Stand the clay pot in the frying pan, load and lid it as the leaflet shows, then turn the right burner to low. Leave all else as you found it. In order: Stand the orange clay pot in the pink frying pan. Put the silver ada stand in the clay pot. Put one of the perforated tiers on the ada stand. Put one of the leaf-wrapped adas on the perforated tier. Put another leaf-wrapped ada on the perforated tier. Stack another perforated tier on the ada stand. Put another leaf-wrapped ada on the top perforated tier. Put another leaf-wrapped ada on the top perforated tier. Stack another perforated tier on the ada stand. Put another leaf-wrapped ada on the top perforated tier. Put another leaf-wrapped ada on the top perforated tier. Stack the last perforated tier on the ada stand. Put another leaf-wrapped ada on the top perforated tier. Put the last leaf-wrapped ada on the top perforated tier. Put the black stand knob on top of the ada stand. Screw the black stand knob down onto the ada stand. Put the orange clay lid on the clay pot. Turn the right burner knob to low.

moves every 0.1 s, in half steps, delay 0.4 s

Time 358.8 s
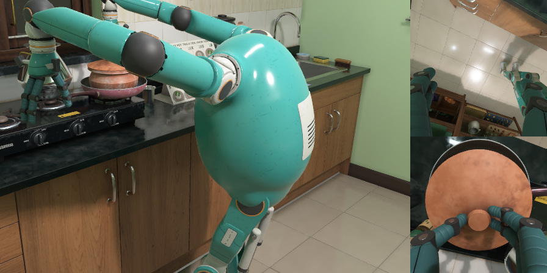C521 R408591715501600500461500408033t500474645i512523647m488524647e479552707 L405590526500600500537500593126t500575645i512426647m488426647e470546492

R518492467507506508500m500500499
R518490465506506510500
R519490459506506510500
R525496440509508514500e527496535
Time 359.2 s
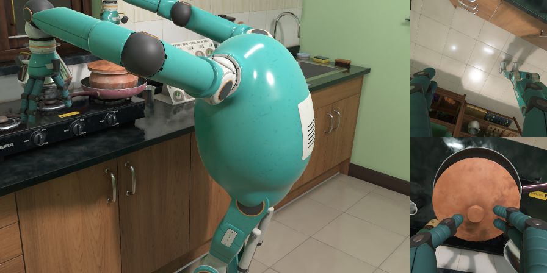C521 R409583712500600501454500411046t500467645i512531647m488531647e479548704 L405590526500600500537500593126t500575645i512426647m488426647e470546492

R533502423511510517500e528494533 Le500500500
R540504411512512519500
R546510395515516524500
R550516386518518529500
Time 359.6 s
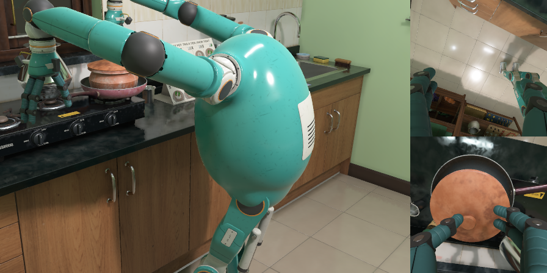C521 R413581703492599507450502414046t500467645i512531647m488531646e485548714 L405590526500600500537500593126t500575645i512426647m488426647e470546492

R548540386523518534500e486482472
R540570402527516537500e476482458
R529598433529510537500e467508456
R516620463529504537500e456540458 Le502494500
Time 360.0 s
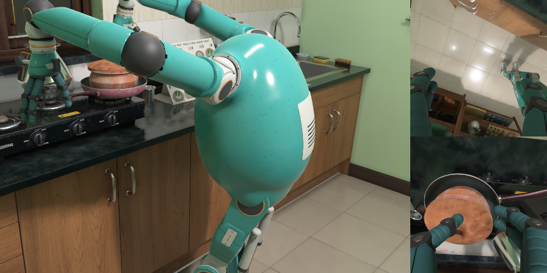C521 R421582683477595520441502420046t500467645i512531647m488531646e489547719 L405590526500600500537500593126t500575645i512426647m488426647e470546492

R505630485529500535500e456558458
R498628500528500533500e458550448
R492620507526500530500e463552443
R490614510525500528500e466572448
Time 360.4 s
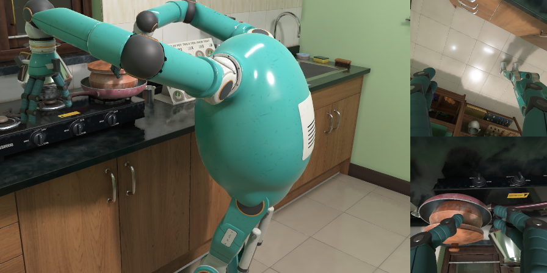C521 R428599665455579541433501426046t500467645i512531647m488531646e484545711 L405590526500600500537500593126t500575645i512426647m488426647e469547492

R484600515523500526500e473578455
R480586518520500523500e482574461
R480566518516498520500
R485548513513498515500
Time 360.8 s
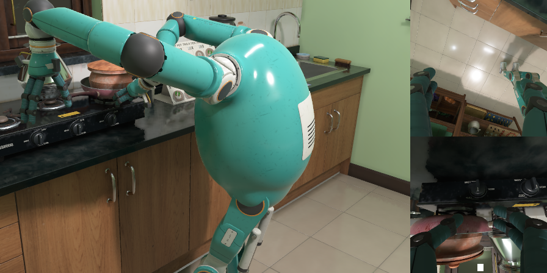C521 R427626666439556556433500426046t500467645i512531647m488531646e474557700 L405590526500600500538500593126t500575645i512426647m488426647e470546492

R492526507
hold
R500500502500500500500
R502500500
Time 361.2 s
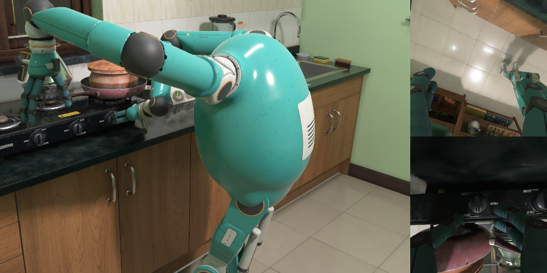C521 R422642670431537562433500426046t500467645i512531647m488531646e470573691 L405590526500600500537500593126t500575645i512426647m488426647e470546492

L500500500
R495502503t500506500i500494500m500495500
R482508518t500512500i500488500m500489500
R473514531t500512500i500488500m500489500
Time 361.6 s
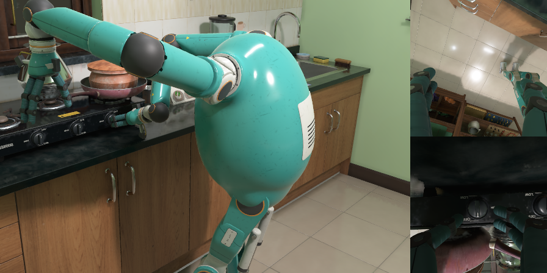C521 R422644670430535563433500426046t500467645i512531647m488531646e470576690 L405590526500600500537500593126t500575645i512426647m488426647e470546492

R470516532t500507500i500497500
R474512523t500508498i500493498m500494499
R485506511t500503500i500497500m500497500
Rt500507498i500493498m500496499
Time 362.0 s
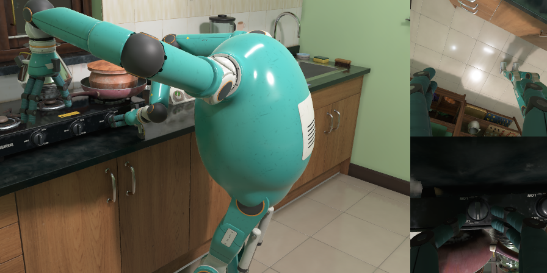C521 R419645673430534563433500426033t500475645i512524647m488525646e470576691 L405590526500600500537500593126t500575645i512426647m488426647e470546492

Rt500498501i500501501m500501501
Rt500503499i500497499m500498499
Rt500502501i500497501m500497501
R500500500502498498500
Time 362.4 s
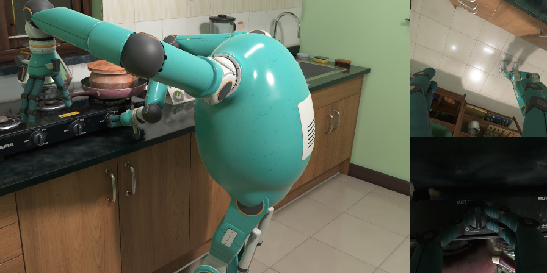C521 R415647677430534563433500426019t500482645i512518646m488518646e471577693 L405590526500600500537500593126t500575645i512426647m488426647e470546492

R500500500507498497500t500502501i500497501m500497501
R500502502507498497500t500504500i500495500m500502500
R500502502505498497500t500504500i500495500
R500500502505498497500t500499500i500495500e497492493
R500500500512496492500t500503498i500496498m500496499
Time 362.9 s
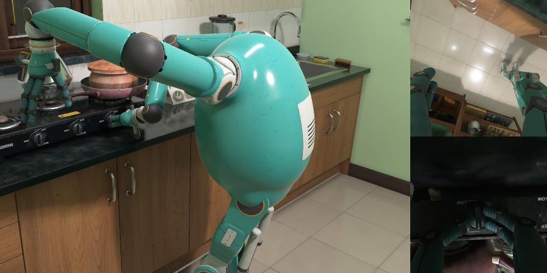C521 R415647677430534563434501425013t500486645i512514646m488516646e471577693 L405590526500600500537500593126t500575645i512426647m488426647e470546492

R500502500531488478500t500506497i500494497m500493498
R500502502551480462500t500508497m500493498
R500502502571474448500i500493497m500495499e487474448
R500502500583470440500i500492497m500497499
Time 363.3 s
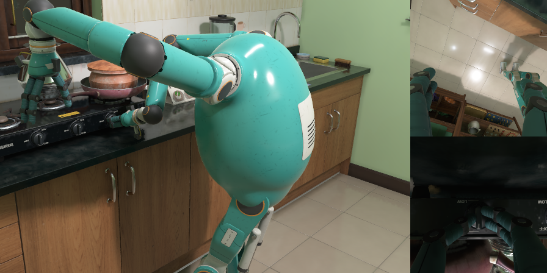C521 R415648677430533563435506424010t500488645i512512647m488517646e471577692 L405590526500600500537500593126t500575645i512426647m488426647e470546492

R500504500588470437500t500507497i500491497m500496499
R500504502588474435500t500509497e495484431
R502504502590476436500t500510496i500491496m500496498
R500502502588478435500e500500453
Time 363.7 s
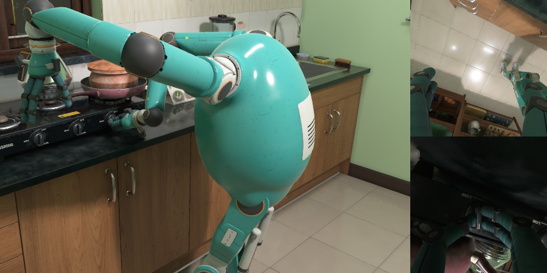C521 R415648677429529564452548426006t500489644i512512646m488512645e469573684 L405590526500600500537500593126t500575645i512426647m488426647e470546492

R499502504585480431500t500512495i500490496m500495498e501504486
R499502504584480426500t500513494m500495498e500502498
R499502504582480426500t500514493i500489496e499498496
R499500504581480428500e500498500
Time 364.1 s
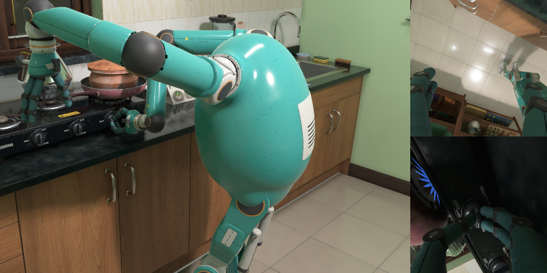C521 R416648677427520565500596471005t500488645i512511646m488511645e467569670 L406590526500600500537500593126t500575645i512426647m488426647e470546492

R499500504579482429500t500516493i500488496m500494498e501502506
R501500504574484434500e500502508
R501502504564486442500t500517491i500487495m500493497e500498500
R499500504552488452500e499500504
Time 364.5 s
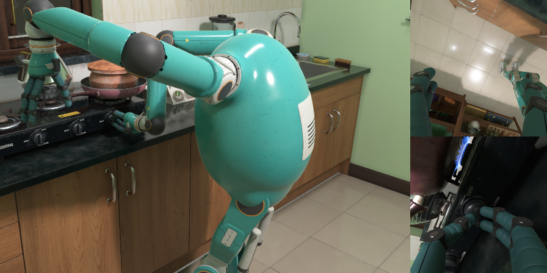C521 R416648677427517566549580534004t500488645i512510645m488509644e467569667 L405590526500600500537500593126t500575645i512426647m488426647e470546492

R499500504541490462500t500519490e501500506
R499502504531492472500
R499502504516496485500
hold
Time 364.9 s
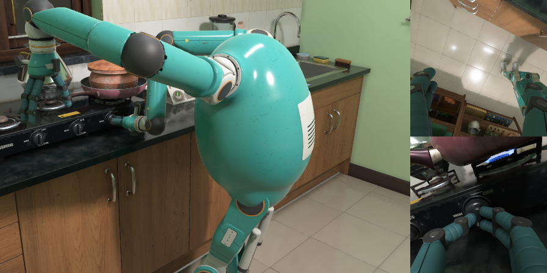C521 R416648677427517566568521570004t500488645i512509645m488509644e467570667 L405590526500600500537500593126t500575645i512426647m488426647e470546492

hold
R500500502500500500500
hold
hold
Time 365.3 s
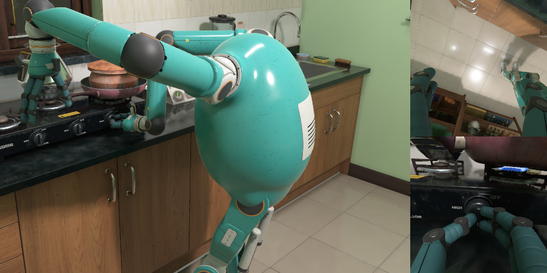C521 R416648677427517566565490575004t500488645i512510645m488508644e467569666 L405590526500600500537500593126t500575645i512426647m488426647e470547492

Ri500486495m500496499
hold
R500500500500500500500
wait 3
R499500504498498500500t500511495i500491497m500497499
R501500506498494500500t500502500i500498500m500499500e499498522
R501500506498492498500t500499500i500501500m500501500e500500529
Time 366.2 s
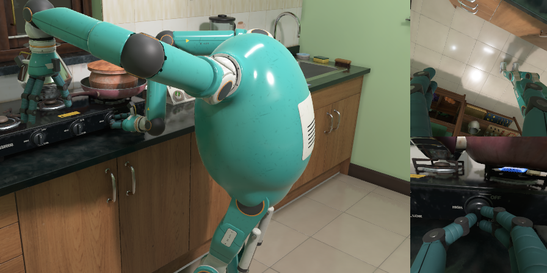C521 R416648676427516566565489575004t500489645i512511646m488508644e467570666 L405590526500600500537500593126t500575645i512426647m488426647e470547492

R502498502t500498500i500503500m500503500
R520492484500502500500t500497499i500504500m500505500
R541482462500508500500t500495499i500507500m500508501
R557474447t500491500i500509501m500510502
R559472445500504500500i500508500m500510502e502486464
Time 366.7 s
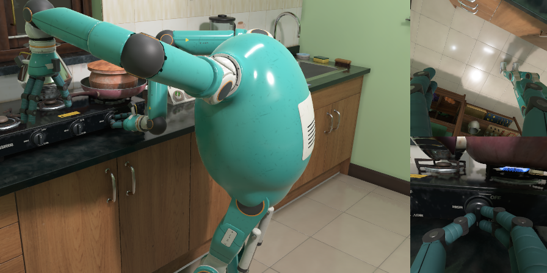C521 R416648677424517563562490577006t500487646i512511646m488508644e467569669 L405590526500600500537500593126t500575645i512426647m488426647e470547492

R553478454e501490466
R541482464
R521490480m500503501
R506496493
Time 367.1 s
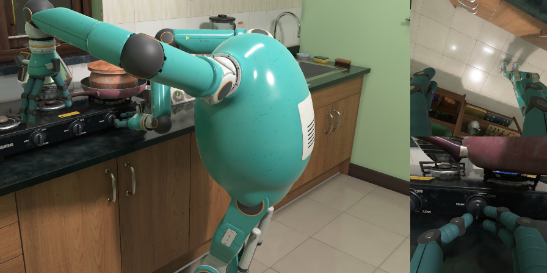C521 R424644670426518565565490576018t500481645i512517646m488515645e468567666 L405590526500600500537500593126t500575645i512426647m488426647e469547492

hold
hold
hold
hold
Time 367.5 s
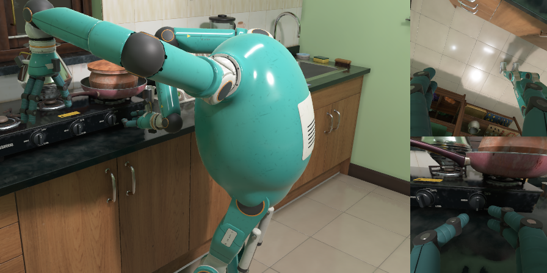C521 R432640662427518566565490575029t500476646i512522646m488522646e468565661 L405590526500600500537500593126t500575645i512426647m488426647e470546492

hold
hold
hold
hold
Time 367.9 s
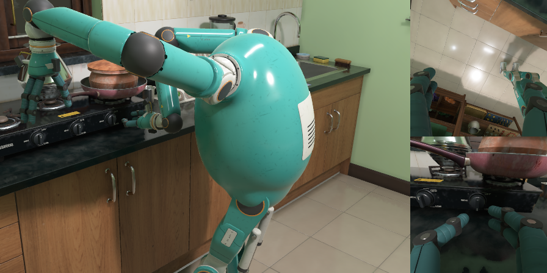C521 R432640662427518566565490575030t500476646i512523646m488523647e468566660 L405590526500600500537500593126t500575645i512426647m488426647e470546492

hold
hold
hold
hold
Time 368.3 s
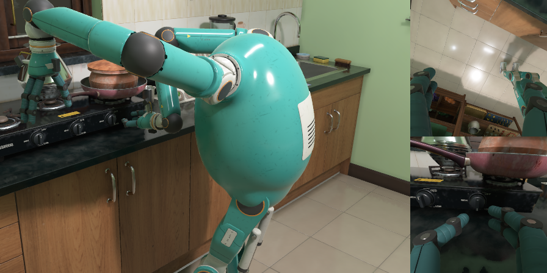C521 R432640662427518566565490575030t500476646i512523646m488523647e468566660 L405590526500600500537500593126t500575645i512426647m488426647e470546492

done
